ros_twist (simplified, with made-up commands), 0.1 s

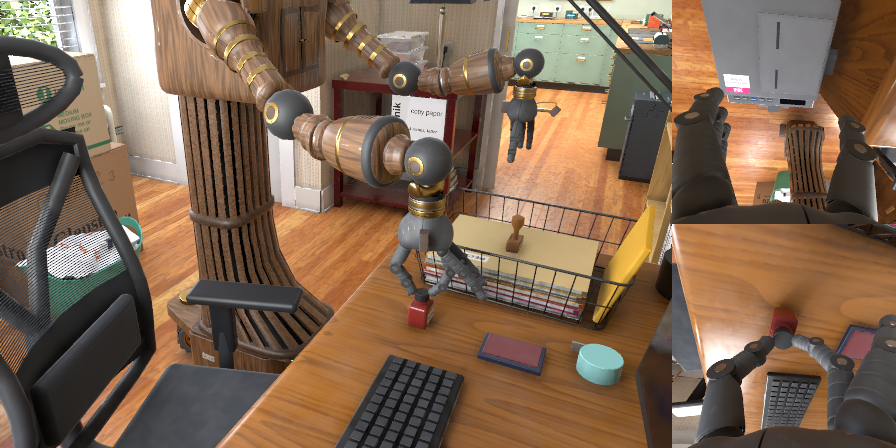R 674 -479 74, 3 1 -100, 96 26 3, 19, tips 0 -20 144, 23 101 131, 0 17 146, -23 101 131. L 699 237 138, 0 0 -100, 0 -100 0, 126, tips 0 76 145, 23 -74 147, 0 -74 147, -23 -74 147. Camera 906 -1274 572, -41 81 -42, 89 45 0

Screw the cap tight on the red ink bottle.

right_twist: {linear: {x: 0.000, y: 0.000, z: 0.000}, angular: {x: 0.00, y: 0.00, z: 0.00}}
right_gripper: {position: 0.000}
right_thumb: {thumb_x: 0.000, thumb_y: -0.011, thumb_z: 0.004}
right_index: {index_x: 0.000, index_y: -0.021, index_z: 0.021}
right_middle: {middle_x: 0.000, middle_y: 0.015, middle_z: 0.011}
right_ring: {ring_x: 0.000, ring_y: -0.017, ring_z: 0.017}
left_twist: {linear: {x: 0.000, y: 0.000, z: 0.000}, angular: {x: 0.00, y: 0.00, z: 0.00}}
left_gripper: {position: 0.126}
left_thumb: {thumb_x: 0.000, thumb_y: 0.000, thumb_z: 0.000}
left_index: {index_x: 0.000, index_y: 0.000, index_z: 0.000}
left_middle: {middle_x: 0.000, middle_y: 0.000, middle_z: 0.000}
left_ring: {ring_x: 0.000, ring_y: 0.000, ring_z: 0.000}
